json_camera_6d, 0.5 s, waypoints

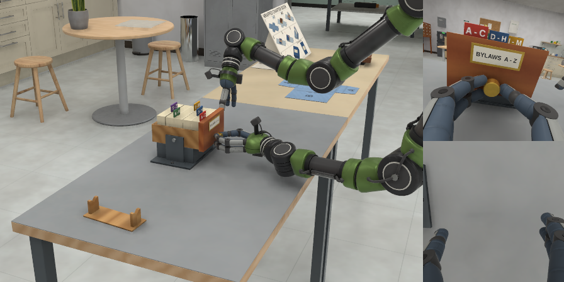R 49 -108 1920, -8 92 39, 25 -36 90, 126, tips 0 -78 143, 12 78 145, -12 77 145. L 30 -11 1676, -91 -15 38, 41 -42 81, 19, tips 0 17 144, 12 -18 146, -12 -21 146. Base. Camera 691, 0 -93 -37
{"right": {"position": [0.049, -0.108, 1.920], "rotation": [-0.964, -0.170, 0.203, 0.253, -0.364, 0.897], "gripper": 0.126, "thumb": [0.000, -0.078, 0.143], "index": [0.012, 0.078, 0.145], "middle": [-0.012, 0.077, 0.145]}, "left": {"position": [0.030, -0.011, 1.676], "rotation": [-0.043, -0.896, -0.443, 0.408, -0.420, 0.811], "gripper": 0.019, "thumb": [0.000, 0.017, 0.144], "index": [0.012, -0.018, 0.146], "middle": [-0.012, -0.021, 0.146]}, "base": [0.000, 0.000, 0.000]}

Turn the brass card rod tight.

{"right": {"position": [0.049, -0.108, 1.920], "rotation": [-0.964, -0.170, 0.203, 0.253, -0.364, 0.896], "gripper": 0.126, "thumb": [0.000, -0.079, 0.143], "index": [0.012, 0.079, 0.144], "middle": [-0.012, 0.078, 0.144]}, "left": {"position": [0.031, -0.011, 1.676], "rotation": [0.064, -0.970, -0.234, 0.403, -0.190, 0.895], "gripper": 0.000, "thumb": [0.000, 0.009, 0.142], "index": [0.012, -0.010, 0.143], "middle": [-0.012, -0.014, 0.144]}, "base": [0.000, 0.000, 0.000]}
